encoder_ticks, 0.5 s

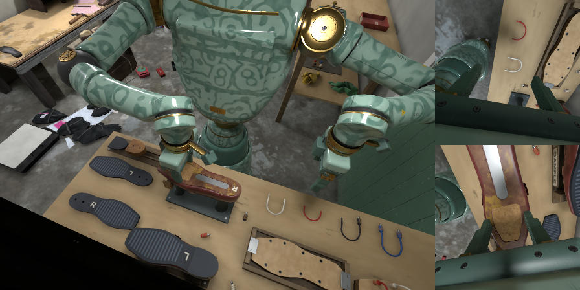R joints 88 12 -84 95 122 -118 33, 437 -2 986, -1 -1 -100, 100 -2 -1, 57. L joints 46 78 -36 134 128 -123 3, 336 339 1006, 0 0 -100, 100 -2 0, 88. Torso joints 341. Base. Camera 686 163 1498, -56 -16 -81, -32 95 3
3046,2188,1093,3128,3431,710,2420,57,2573,2930,1635,3571,3509,645,2083,88,341,0,0,2048

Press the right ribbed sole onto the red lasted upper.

3059,2189,1093,3130,3447,706,2423,57,2573,2930,1635,3571,3509,645,2082,88,341,0,0,2048
